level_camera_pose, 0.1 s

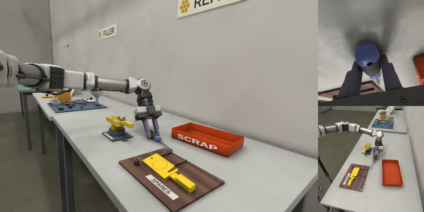R -15 266 739, 28 84 -46, 86 0 51, 30. Base. Camera 285, 1 19 98, 100 -4 0
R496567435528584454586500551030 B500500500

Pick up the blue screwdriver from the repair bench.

R496567435528584454586500551000
